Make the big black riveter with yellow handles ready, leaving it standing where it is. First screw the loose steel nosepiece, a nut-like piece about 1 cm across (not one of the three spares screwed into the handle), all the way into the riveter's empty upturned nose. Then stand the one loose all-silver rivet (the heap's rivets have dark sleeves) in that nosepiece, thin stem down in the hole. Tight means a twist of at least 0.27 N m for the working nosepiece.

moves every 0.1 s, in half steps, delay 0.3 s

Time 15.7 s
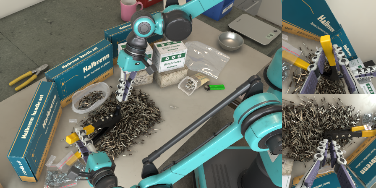C549 R495688414478593472421466449008e602581443 L465692374450513585522407528021e574621340

hold
hold
hold
hold
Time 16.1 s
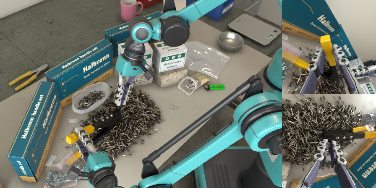C549 R494692412478593472421466449008e600583443 L465692374450513585522407528021e574621340

hold
hold
R500498500
R500500500
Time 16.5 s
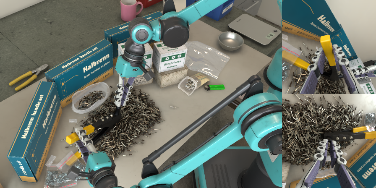C549 R494692412478593472421466449008e600583443 L465692374450513585522407528021e574621340

hold
R500500500
R500500500
R500502500
hold
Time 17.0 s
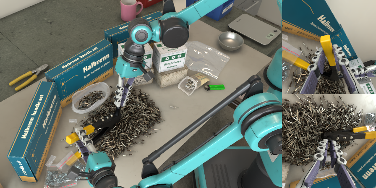C549 R494692412478593472421466449008e599583443 L465692374450513585522407528021e574621340

R502496500
hold
hold
hold
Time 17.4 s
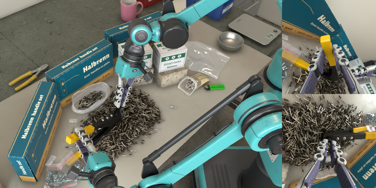C549 R494693412478593472421466449008e599584442 L465692374450513585522407528021e574621340

hold
hold
hold
R502496502490540488500
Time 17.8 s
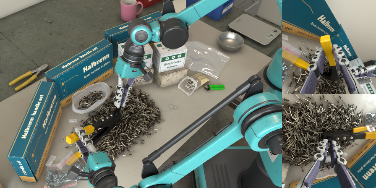C549 R494693412478593472421466449008e599584442 L465692374450513585522407528021e574621340

R502496502480582476500
R502498502472616466500
R502498502468626463500
R502498502468628463500
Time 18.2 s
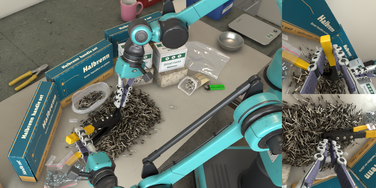C549 R494693412478593472412469465008e599584442 L465692374450513585522407528021e574621340

R502498500469630461500
R504498501469630461500
R504498501469630460500
R502498500469630461500
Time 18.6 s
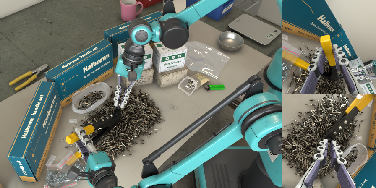C549 R494693412477593472408488537008e599584443 L465692374450513585522407528021e574621340

R502498500469630461500
R502498500469630461500
R502498500467630461500
R502498500467630461500
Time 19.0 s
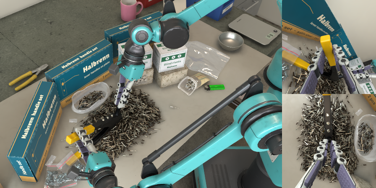C549 R494693412477593473458516589008e599583442 L465692374450513586522407528021e574621340

R502498500467630461500
R502498500469630461500
R502498500469630461500
R502498500469630461500
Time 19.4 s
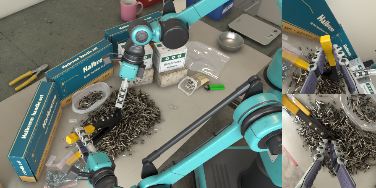C549 R494693412477593473533534588008e599584442 L465692374450513586522407528021e574621340

R502498500467630461500
R502498500466630463500
R500498500468630463500
R500498500469630461500
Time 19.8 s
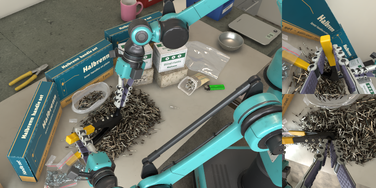C549 R494693412477594473588531535008e599584442 L465692374450513586522407528021e574621340

R500498500469630461500
R500498500467630461500
R502498500470624464500
R500498500478590476500
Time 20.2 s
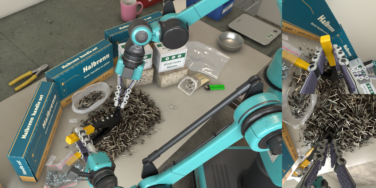C549 R494693412478594473592510461008e599584442 L465692374450514585522407528021e574621340

R500498500488550486500
hold
hold
hold
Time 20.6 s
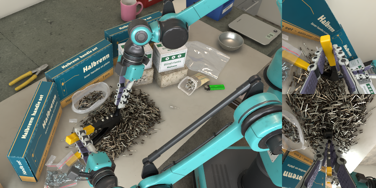C549 R494693412478594473556490418008e599584442 L465692374449514585522407528021e574621340

R502498500500500502500
hold
hold
hold
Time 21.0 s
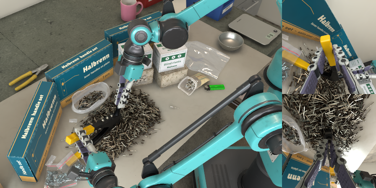C549 R494693412478594473554489417008e599584442 L465692374449514585522407528021e574621340

R500498500500500500510
R500498500500500500507
hold
hold
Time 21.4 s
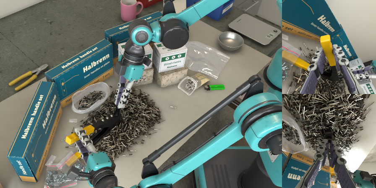C549 R494693412477593473554489417008e599584442 L465692374449514585522407528021e574621340

R502496502500498500500
R502496502506470509500
R502496502516430521500
R502496500527392531500
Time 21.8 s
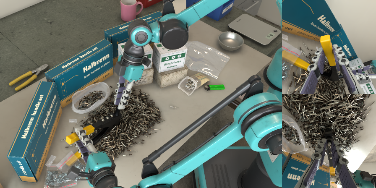C549 R494693412477594473555489417015e599584442 L465692374450514585522407528021e574621340

R502496500532374537500
R502496500531368539500
R502498500531368539500
R502498502531368539500
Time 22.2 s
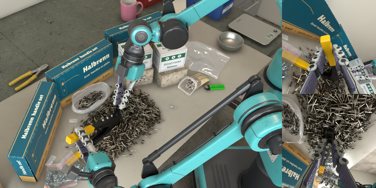C549 R494693412477594473587507452015e599584442 L465692374450514585522407528021e574621340

R502498502531368539500
R502496500533368541500
R502496500533368541500
R502496500533366541500
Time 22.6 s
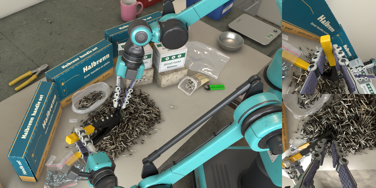C549 R494693412477593473592530526015e599584442 L465692374450513585522407528021e574621340

R502496500533366539500
R502496502531366539500
R502496502531368539500
R502496502531368539500
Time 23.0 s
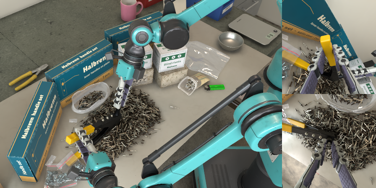C549 R494693412477593473540535585015e599584442 L465692374450513585522407528021e574621340

R502498500533368539500
R502498500533368539500
R502498500533368541500
R502496500531368540500
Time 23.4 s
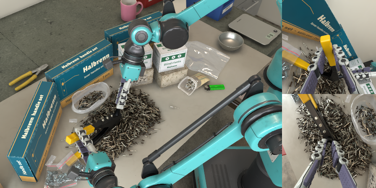C549 R494693412477593472464518591015e599584443 L465692374450513585522407528021e574621340

R502496500531366540500
R502496502533366539500
R502496502533368539500
R502496502533368539500
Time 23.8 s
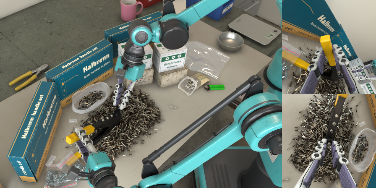C549 R494693412477593472406487533015e599584442 L465692374450514585522407528021e574621340

R502496500531368539500
R502496500531366540500
R502498500531368540500
R502498502525398531500
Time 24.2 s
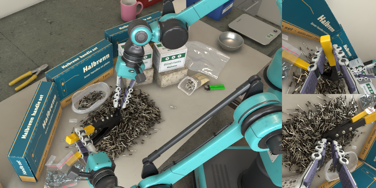C549 R494693412478593472411469466015e599584442 L465692374450514585522407528021e574621340

R502496502515438519500
R502496500
R502496500502492502485
hold
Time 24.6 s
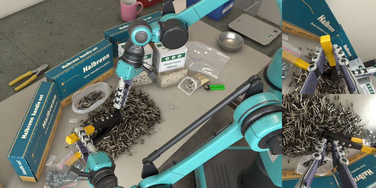C549 R494693412477593472454465418015e599584442 L465692374450513585522407528021e574621340

hold
hold
R502496500500502500500
R502496500494530491500
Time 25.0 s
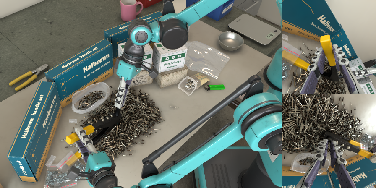C549 R494693412478593472458465416008e599584442 L465692374450513585522407528021e574621340

R502496500484572479500
R502496500473608469500
R502496502468626463500
R502496502468630463500
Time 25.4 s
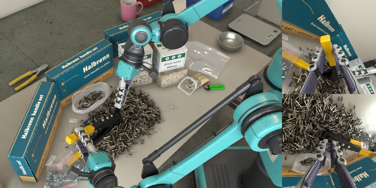C549 R494693412478594473445465424008e599584442 L465692374450513585522407528021e574621340

R502496502469632461500
R502496502469632461500
R502496500467632461500
R502496500467632461500
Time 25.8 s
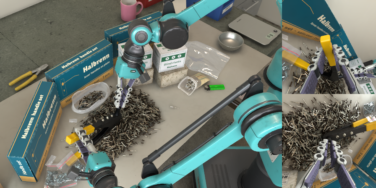C549 R494693412477593472403475497008e599584442 L465692374450513585522407528021e574621340

R502496500467634461500
R502496500467634461500
R502496500467634461500
R502496500467632461500
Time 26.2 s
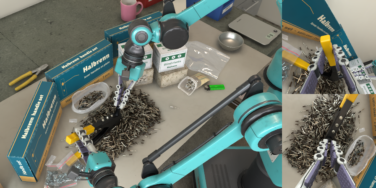C549 R494693412477593472420498560008e599584442 L465692374450513585522407528021e574621340

R502496500467632461500
R502496500467632461500
R502496502467632461500
R502496502467632461500
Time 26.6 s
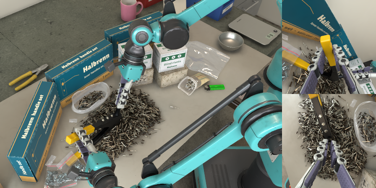C549 R494693412477593472484525596008e599584442 L465692374450513585522407528021e574621340

R502496502467632461500
R502496500467632459500
R502496500467634459500
R502496500467634461500
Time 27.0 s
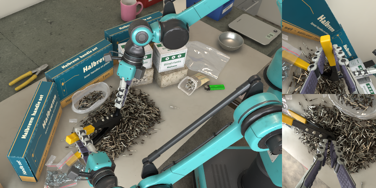C549 R494693412477593472566536566008e599584442 L465692374450513585522407528021e574621340

R502496500469634461500
R502496500469632461500
R502496500467632461500
R502496502467632461500
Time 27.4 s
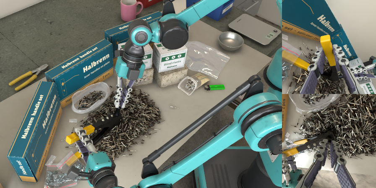C549 R494693412477593473597525505008e599584442 L465692374450513585522407528021e574621340

R502496502466632463500
R502496502475602471500
R502496500485562483500
hold
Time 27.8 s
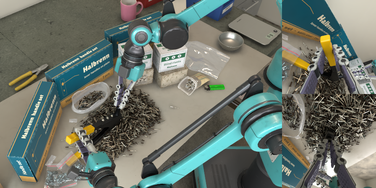C549 R494693412478593472576499435008e599584442 L465692374450513585522407528021e574621340

R502496500498508498500
hold
hold
hold
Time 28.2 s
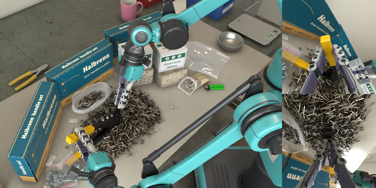C549 R494693412477593473555489417008e599584442 L465692374450513585522407528021e574621340

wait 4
R502496500500500500510
R502496500500500500507
hold
hold
R502496500503488505500
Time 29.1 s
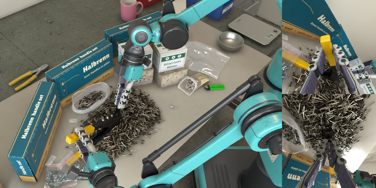C549 R494693412477594473554489417014e599584442 L465692374450513585522407528021e574621340

R502496500512450514500
R502496500521410526500
R502496502528382534500
R502496502531372539500
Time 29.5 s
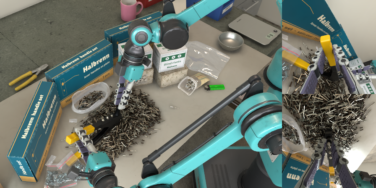C549 R494693412477594473566494425015e599584442 L465692374450513585522407528021e574621340

R502496502531368539500
R502496500531366539500
R502498500533366539500
R502498500533368541500
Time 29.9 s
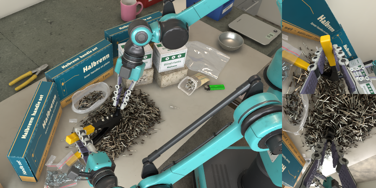C549 R494693412477593473597520488015e599584442 L465692374450513585522407528021e574621340

R502498500533368541500
R502496500531368539500
R502496502531366539500
R502496502531366539500
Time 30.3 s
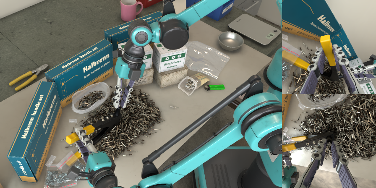C549 R494693412477593473578535553015e599584442 L465692374450513585522407528021e574621340

R502496502533368539500
R502496500533368541500
R502496500533368541500
R502496500531368539500
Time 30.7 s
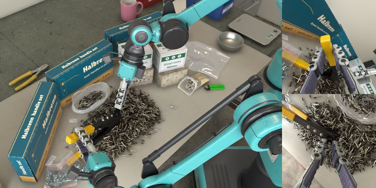C549 R494693412477593472511531594015e599584442 L465692374450513585522407528021e574621340

R502496500533368539500
R502498500533368539500
R502498500533366541500
R502498502531366539500
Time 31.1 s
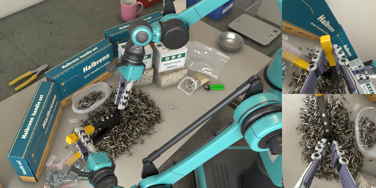C549 R494693412477593472439508578015e599584442 L465692374450513585522407528021e574621340

R502496502531366539500
R502496502531368539500
R502496500533368541500
R502496500533368541500
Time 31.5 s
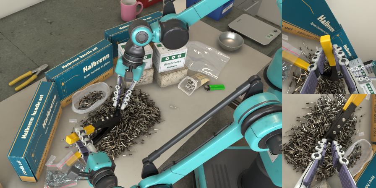C549 R494693412478593472403481514015e599584442 L465692374450513585522407528021e574621340

R502496500533368541500
R502496500530380536500
R502496500520416524500
hold
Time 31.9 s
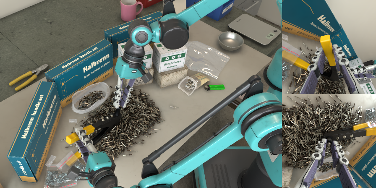C549 R494693412477593472434464434015e599584442 L465692374450513585522407528021e574621340

hold
R502498502500498500485
R502498502500500500500
hold
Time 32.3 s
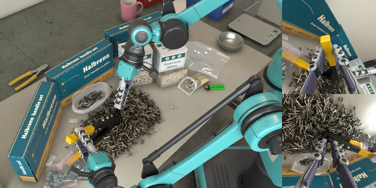C549 R494693412478593472457465417015e599584442 L465692374450513585522407528021e574621340

hold
R502496500496512497500
R502496500488550486500
R502496500479590474500
